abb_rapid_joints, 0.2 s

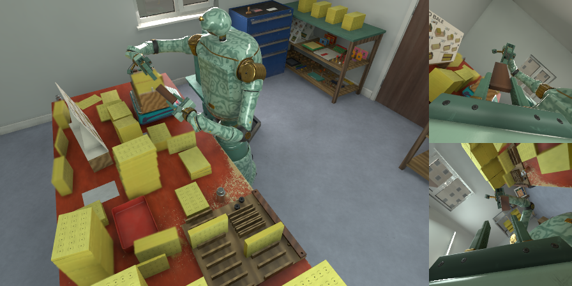R joints 77 61 -60 110 160 -62 74, 432 -122 494, 0 97 -25, -39 -23 -89, 46. L joints 26 16 -6 112 131 -82 2, 436 68 438, 8 -98 17, -87 2 49, 39. Torso joints 388. Base. Camera 927 1085 1156, -43 -59 -68, -79 62 -4
T_ROB_R: MoveAbsJ [76.7,61.2,-59.8,110.0,160.5,-62.3,73.6], vmax, fine, tool0;
T_ROB_R: g_MoveTo 46.2;
T_ROB_L: MoveAbsJ [26.3,15.6,-6.1,111.7,130.7,-81.8,2.4], vmax, fine, tool0;
T_ROB_L: g_MoveTo 39.3;
Set_torso [387.5];
Set_base [0.0,0.0,0.0];

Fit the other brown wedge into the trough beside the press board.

T_ROB_R: MoveAbsJ [76.6,61.2,-59.8,110.0,160.5,-62.3,73.5], vmax, fine, tool0;
T_ROB_L: MoveAbsJ [25.7,10.0,-5.4,108.5,134.2,-83.9,-6.1], vmax, fine, tool0;
T_ROB_L: g_MoveTo 29.3;
Set_base [0.0,-0.1,0.0];
